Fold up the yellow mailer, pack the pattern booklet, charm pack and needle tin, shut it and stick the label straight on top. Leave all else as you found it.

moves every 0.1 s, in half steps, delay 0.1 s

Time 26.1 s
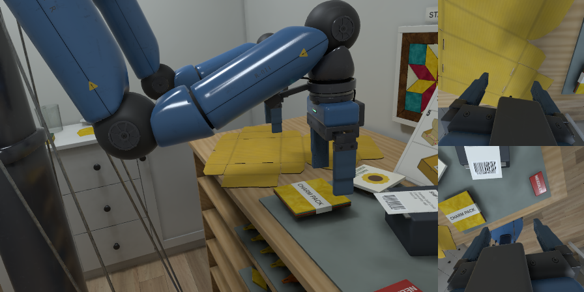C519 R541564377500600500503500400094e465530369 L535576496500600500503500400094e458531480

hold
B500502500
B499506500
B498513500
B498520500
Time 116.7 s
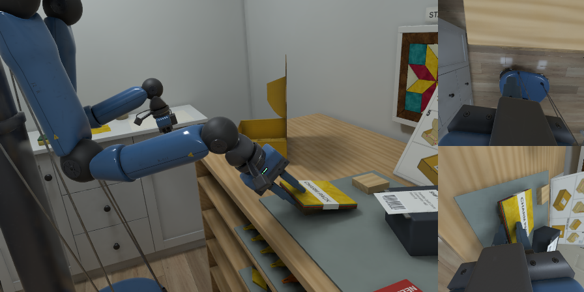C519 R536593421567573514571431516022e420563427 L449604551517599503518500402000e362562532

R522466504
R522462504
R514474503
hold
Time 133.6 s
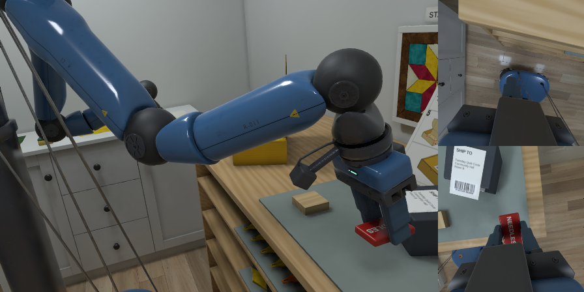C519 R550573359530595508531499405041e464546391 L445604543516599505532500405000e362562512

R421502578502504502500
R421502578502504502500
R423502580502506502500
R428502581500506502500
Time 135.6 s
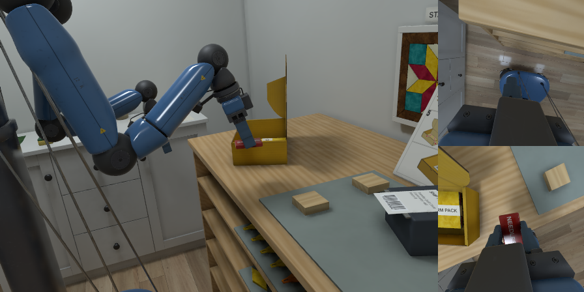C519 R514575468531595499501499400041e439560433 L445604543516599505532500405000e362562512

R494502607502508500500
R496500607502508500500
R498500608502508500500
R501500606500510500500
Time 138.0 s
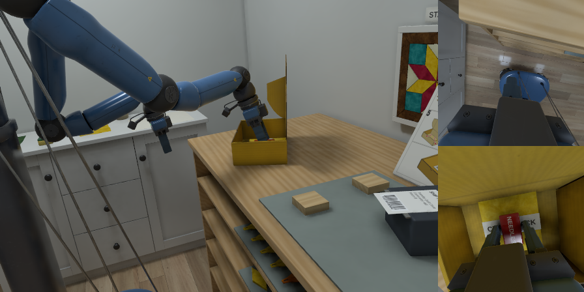C519 R532597521530595494482500402062e460537466 L445604543516599505532500405000e362562512

hold
hold
R496474500 L538478503500506494534
R490446503 L579458508501512490500
R482422505 L593450511501516490500
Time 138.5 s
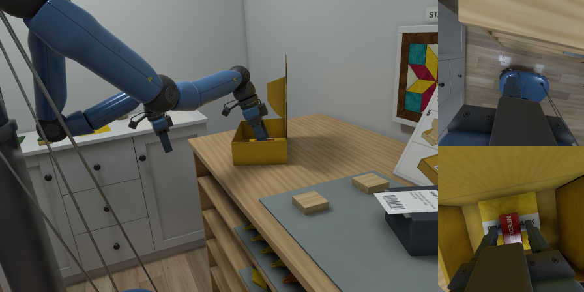C519 R531593521530595494482500402062e459537465 L450601543519598505529499404000e369563515

R476408504500500500460 L591450512501516488500
R480398503502498498460 L591450510501516488500
R486394503506498498460 L591450510501514488500
R496394496510496495500 L591454510501514488500
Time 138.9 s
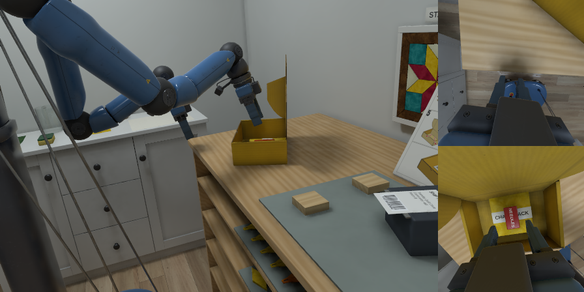C519 R527575522531595496483501401062e458538466 L468591546527596503518498402033e382564520

R501400482511494491500 L593460509501516488500
R501428452515492489460 L597466509501516486500
R500458422519490489468 L599470509501516486500
R499486404519490487500 L599476509501518486500
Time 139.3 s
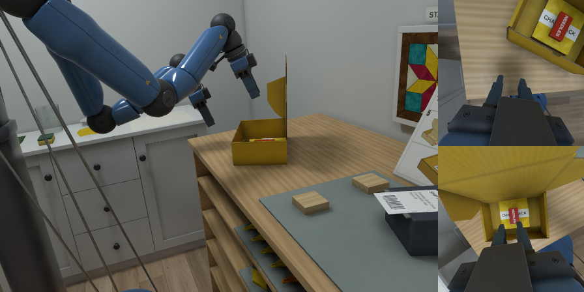C519 R526554515538592509489514402011e457543459 L492582548537593499505497400034e404561527

R499502398519490487500 L601482509501518486500
R499508398519490487500 L601488511501516486500
R499510400519490487500 L601490511501516484500
R499510402519490489500 L601490511501516484500
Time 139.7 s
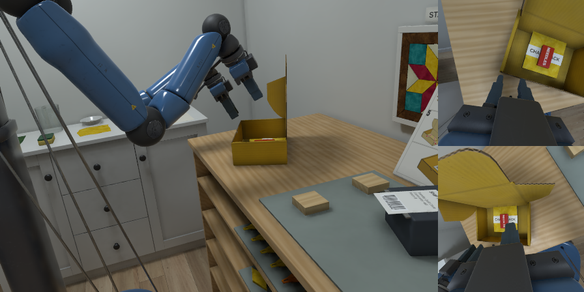C519 R526554493546585526499529404000e448556439 L515578550546589494491498400034e419555531

R503512404519490489500 L595496511501516486500
R526522416517490487500 L557526506
R551534432517492487500 L516562503
R571542455515494489500 L500578502500500498500
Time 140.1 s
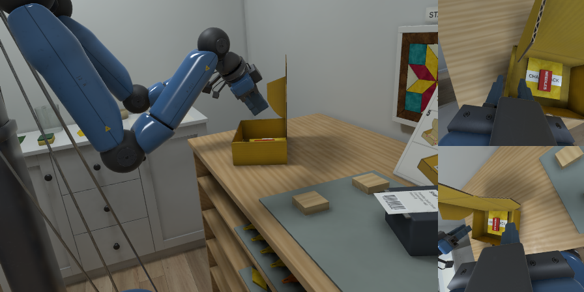C519 R530558473551576541510542410000e439561425 L531581552551585490482500402034e427551534

R579544476511494491500 L496578502
R554528492 L498566502
R518510499502500500500 L498548500
L498524500
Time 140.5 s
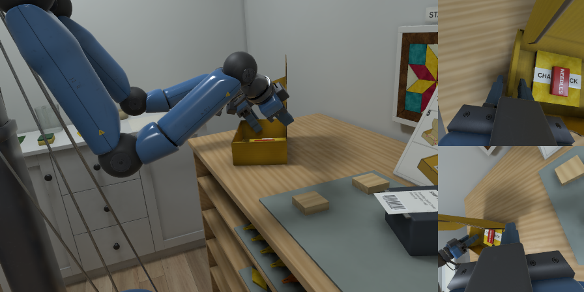C519 R543565468553570548515548414000e442560423 L531596552552585490482500402034e425552533

hold
hold
L498500500500500500477
hold
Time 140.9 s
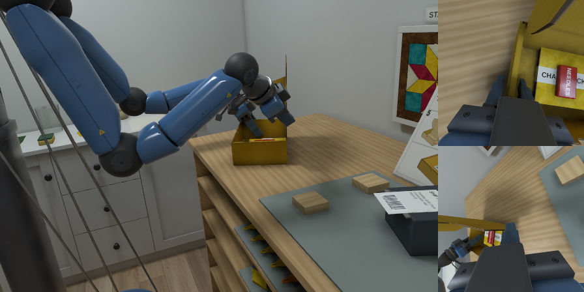C519 R543565468553570548515548414000e442560423 L531599552552585490482500402034e424553533

L500500500
hold
hold
hold
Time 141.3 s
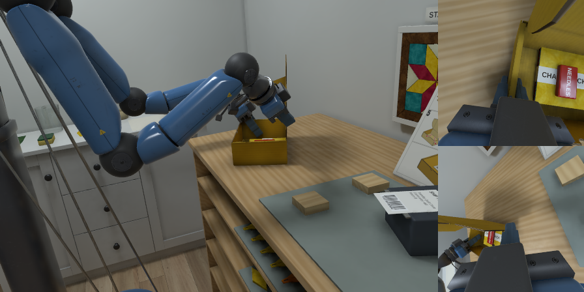C519 R543565468553570548515548414000e442560423 L531599552552585490482500402014e424553533

L500500500
L500506500
L500516500
L500524500
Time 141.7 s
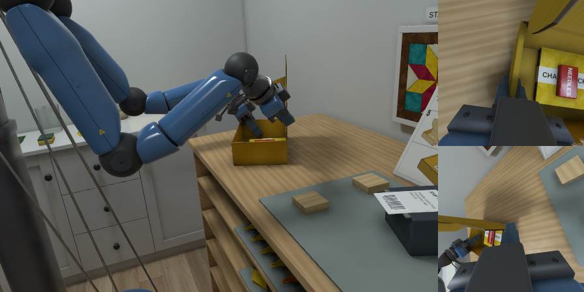C519 R542565468553570548515548414000e442560423 L531599552553585490482500402014e424553533

L500530500
L500528500
L500528500
hold
hold
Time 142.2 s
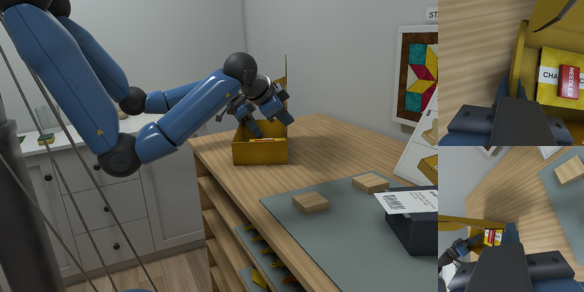C519 R542565468553570548515548414000e442560423 L531600552552585491482500402014e425552533

hold
hold
R506502504
R509504507
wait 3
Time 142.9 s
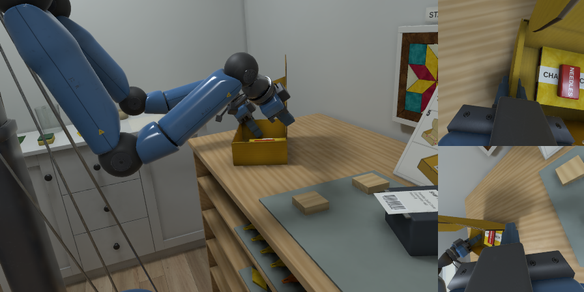C519 R543565469553570548515548414000e443560424 L531600552552585491482500402014e425552533

R507502510
R507502520500498500500
R506502524
R502504522
R493502517
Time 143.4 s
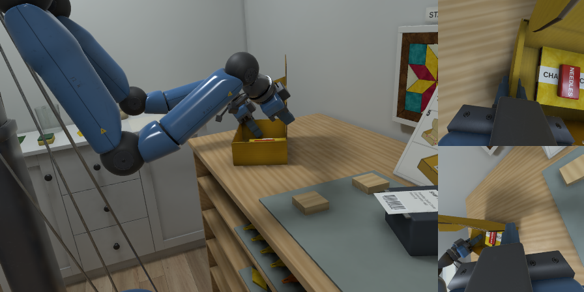C519 R543565472553570549516548414000e443560425 L531600552552585491482500402014e425552533

R481502513
R473502518
R468502524
R464504535
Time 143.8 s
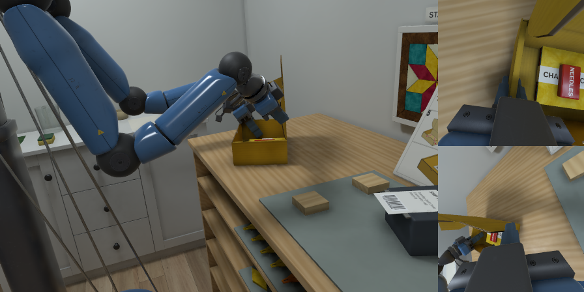C519 R538565474553570549516548414000e439561425 L531600552552585491482500402014e425552533

R467506546
R478510560
R495514571
R515518575
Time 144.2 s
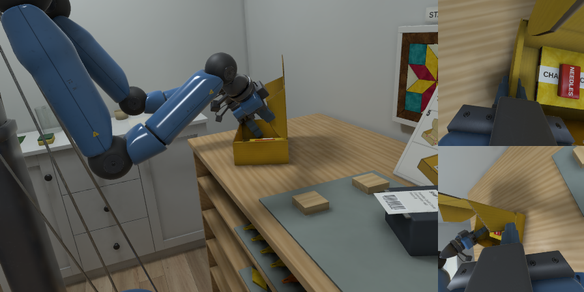C519 R531565484553569549516548414000e436561427 L531600552552585491483501402014e425552533

R531522576
R551522565
R562522550
R564520530
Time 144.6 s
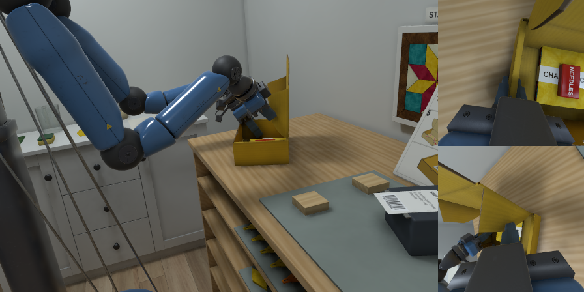C519 R537568497553569549516548414000e442559432 L531600552552585491483500402014e425552533

R557516514
R536508505
R514504503
hold
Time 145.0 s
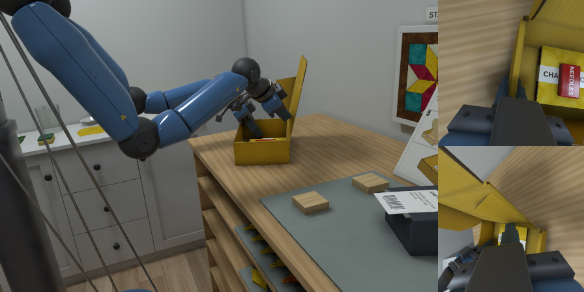C519 R547571501552570549516548414000e450555436 L531600552552585491483501401014e425552533

hold
R462494495 L498512496
R415486486 L498502496498502498516
R396488475 L498498496500500498500
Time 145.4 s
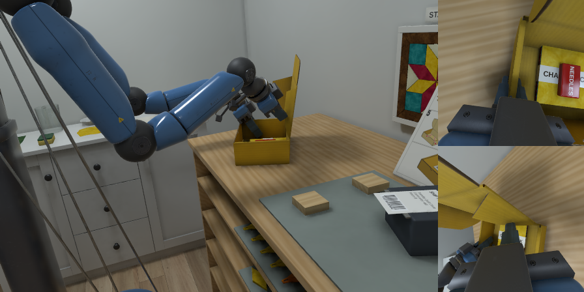C519 R539570500552570549516548414000e443559433 L531600552551585491483500401014e424553533

R396488471498498498540
R403482491487492493540
R415476516477488488540
R428472533473486484540
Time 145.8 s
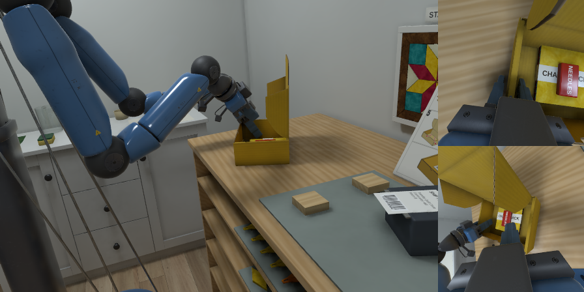C519 R518566498554571545523540411013e431563429 L530600552552585491483501401030e424553533

R439468538471484484540 L502494502
R449466538471482484540 L502456502
R458464535471482482528 L500414500498502500470
R474464532471484482500 L502406500492504503500
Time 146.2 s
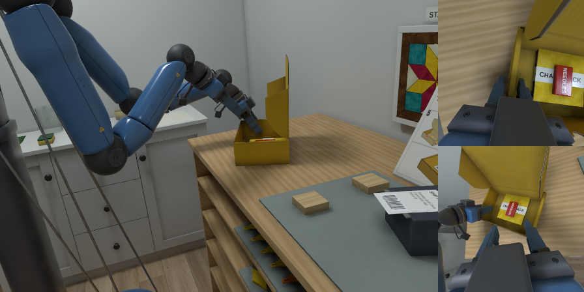C519 R506558506559573536538515409070e430562434 L531590552552585491482500402030e425552533

R492464531471484484500 L508424499486508507500
R506466528471484484500 L514454501479512512500
R518468527471484484500 L518482503473516514500
R530468526471484484500 L518494503471518514500
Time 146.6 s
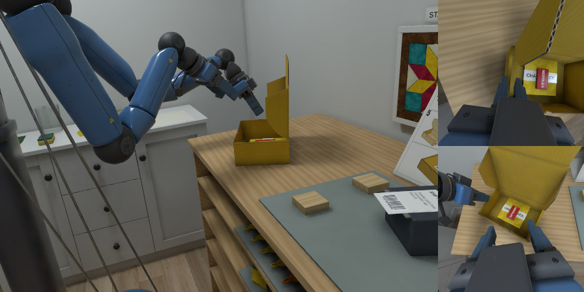C519 R507551512564572527549489414070e434558445 L533579552544586473475484405002e434545540

R536464524473484484500 L516498501469518514500
R542462521473484482500 L514504501471516514500
R545462519471484482500 L514508501473516512500
R545464519471484482500 L508520501482510507500
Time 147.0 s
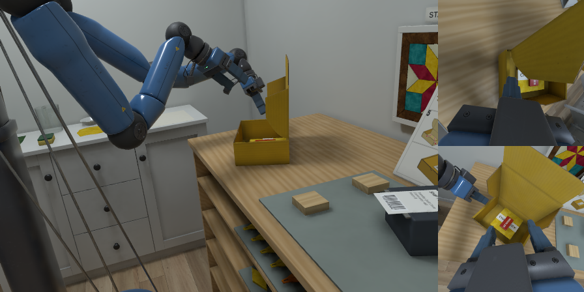C519 R516543517570568520556464426070e440553454 L537580552530581449465460415000e446530549

R548464521473484482500 L500532500
R548462521473484482500 L496536500
R546460521473484484500 L498528500
R546464523473484484500 L498526498
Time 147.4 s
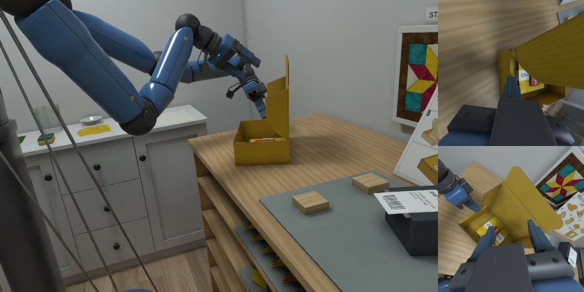C519 R526534522577562515558442444070e446547462 L537584553529579447464457417000e449526551

R552466524471484482500
R554466526471484482500
R552466526471484484500
R550464525471484484500
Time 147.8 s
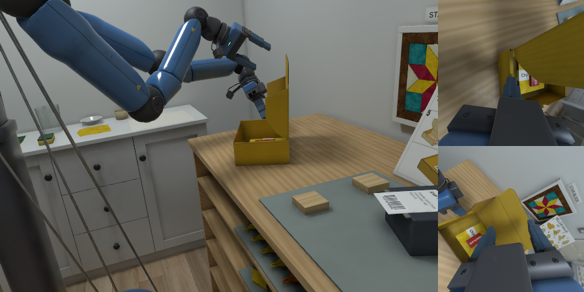C519 R537526527583555511555424466070e451540468 L537584553529579446464457417000e449526551

R552464524473482482500
R552466524473482482500
R552466524471484484500
R550464527471484484500
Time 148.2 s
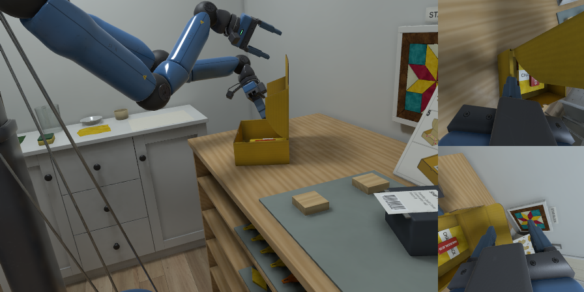C519 R547517532588546511547412491070e456534472 L537584553529579446464457417000e449526551

R552468524475484484500
R555484512485490489500
R558500498
R560506492
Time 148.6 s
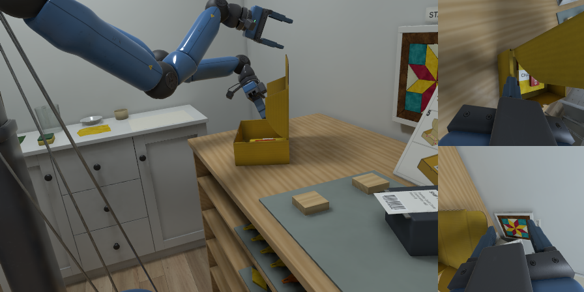C519 R559513534591540512540408506070e462528473 L537584553529579446464457417000e449526551

R556508492
R536506497
R514504501
hold
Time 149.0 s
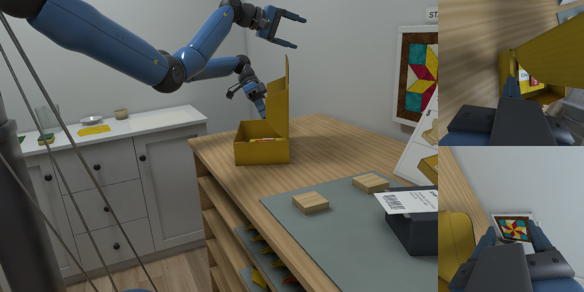C519 R566513533591540513540408506070e465526473 L537584553529579446464457417000e449526551

hold
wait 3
R506506502
hold
hold
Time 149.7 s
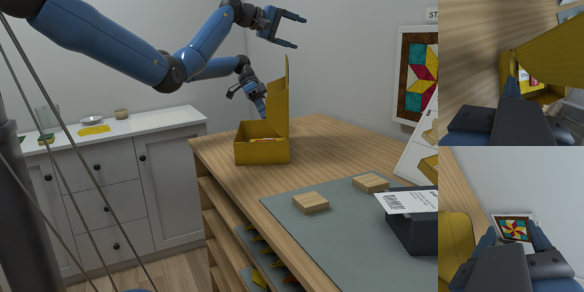C519 R566514533591540513540408506070e465526472 L537584553529579446464457417000e449526551

hold
R504524506498498502500 L498530498
R503542508498496502500 L498534498
R491536509500498498500
R477518510501500492500
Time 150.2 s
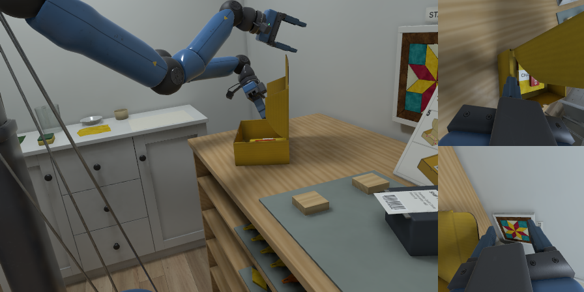C519 R565519533590541514540409507070e464529471 L537584553530579446464457417000e449526551

R467510510501500490500
R459508509501500488500
R453510509503500484500
R451514510503500484500
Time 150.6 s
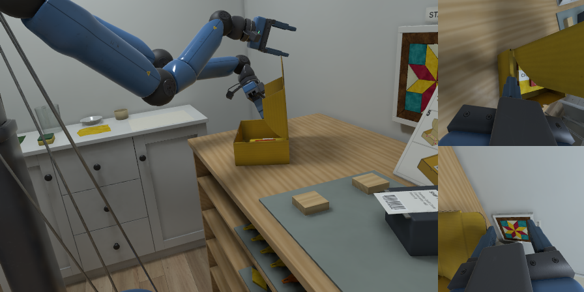C519 R555519535594531515531405505070e456537469 L537584553530579446464457417000e449526551

R451520512501500486500
R453526511499500490500
R453536511500500496500
R457546511
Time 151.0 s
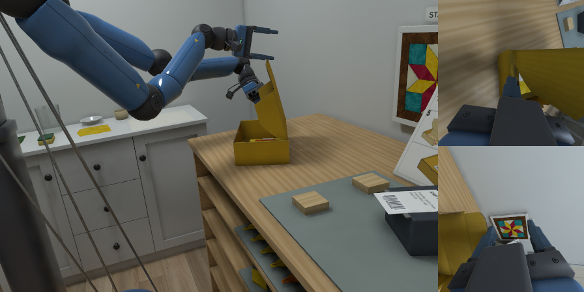C519 R543521536597521515521402503069e447543466 L537584553530579446464457417000e449526551

R465558511496500506500
R477566510495500514506
R496566502492500525500
R516552497490500535508
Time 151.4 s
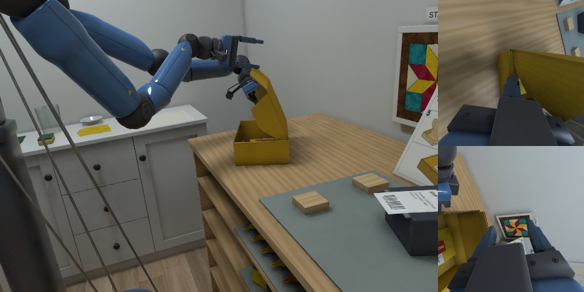C519 R533530538595527516527404504069e443546465 L537584553530579447464457417000e449526551

R522540496491500539500
R522538498491502539505
R522534500491502539500
R522534500491500539500
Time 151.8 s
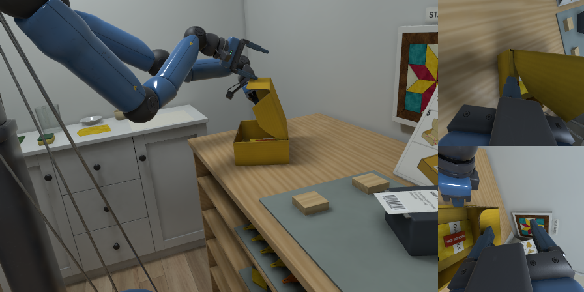C519 R535536538584552514551415508079e449540470 L537584553530579446464457417000e449526551

R522536502491500539500
R522538500491500541500
R518538501493500541500
R516536501493500537500
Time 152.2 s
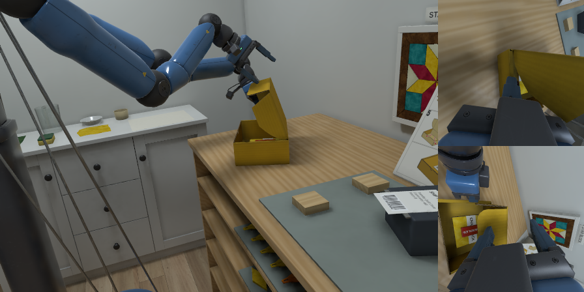C519 R538542538566575511574433512079e458530474 L537584553530579446464457417000e449526551

R514526501494500523500
hold
R508510499
hold
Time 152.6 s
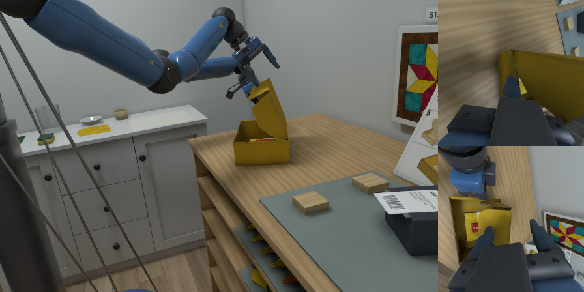C519 R539545538555583509582444513079e462526475 L537584553530579446464457417000e449526551

hold
R508518499497498516493
R510524499494498532489
R510526497493500539500
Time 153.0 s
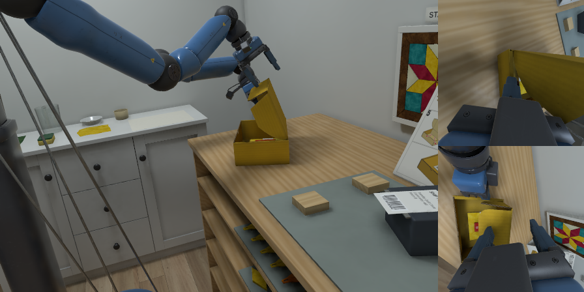C519 R539546538545589508588454514079e465522476 L537584553530579446464457417000e449526551

R508526497491500539474
R510524497491500539500
R506522500495498536481
R498522500498498526500
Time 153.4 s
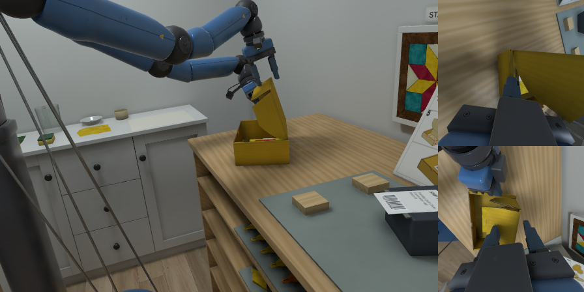C519 R539550537519598503597481516048e475505479 L537584553530579446464457417000e449526551

R486524501499500512500
R476530504500500496500
R468538504501500482500
R464546505504500472500
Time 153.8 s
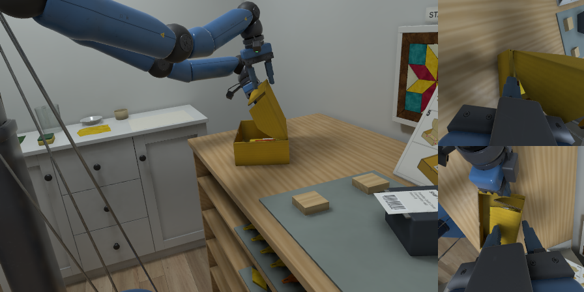C519 R533554538520598503597479516048e470514478 L537584553530579446464457417000e449526551

R464552505504500468500
R466556504504500468500
R470558504504500468500
R478560504506500466500
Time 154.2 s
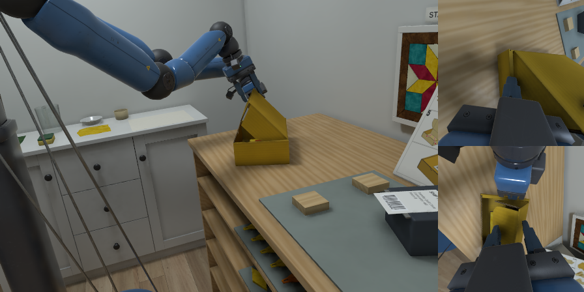C519 R523563539544590507589456514048e455534473 L537584553530579446464457417000e449526551

R484560503506500466503
R490558503504500468500
R494554500502500472507
R492542497502500478500
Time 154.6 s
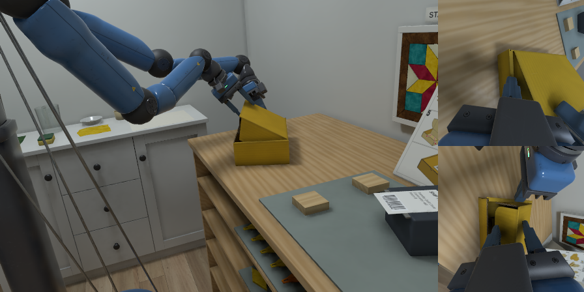C519 R519574540564576510575435512049e443545466 L537584553530579446464457417000e449526551

R485532493501500484513
R479526491501500490500
R477528492500500494500
R482540497
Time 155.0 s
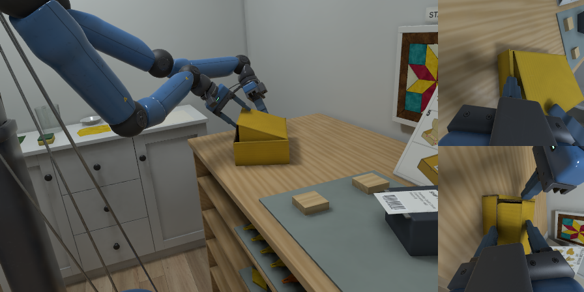C519 R514579537571570511569428511062e438550460 L537584553530579446464457417000e449526551

R488550501
R494548502
R500544502
R504538502
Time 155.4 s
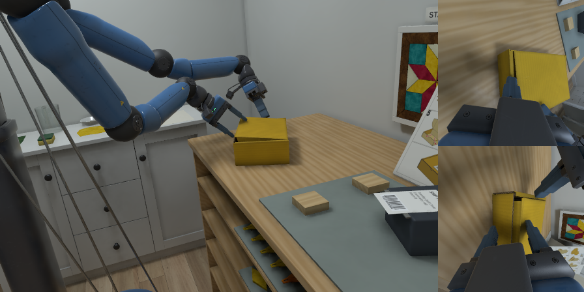C519 R511588537571569511569428511062e436551459 L537584553530579446464457417000e449526551

R506532502
R506520502
hold
hold
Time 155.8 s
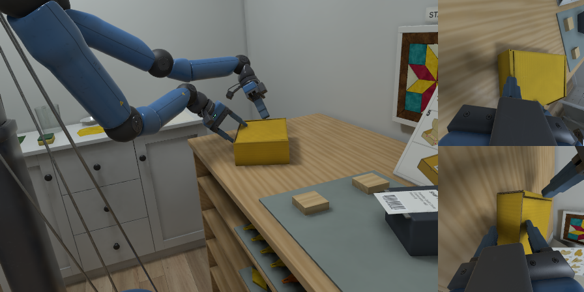C519 R512592537571569511568428511062e436552459 L537584553530579446464457417000e449526551

R488480505 L500508496
R474448504500500502472 L500480496502498504500
R481432481 L502448498
R492432450500502498500 L500424498
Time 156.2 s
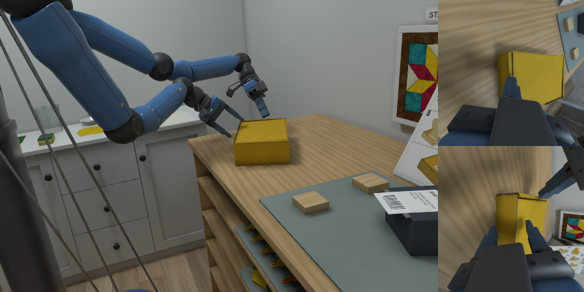C519 R508583536571570511569428511062e434553457 L538579553529580447466457417000e448528550

R505438429 L498410496
R514446419500502496500 L498410496
R522454414500504496500 L500446498
R524460414502504496500 L502486500
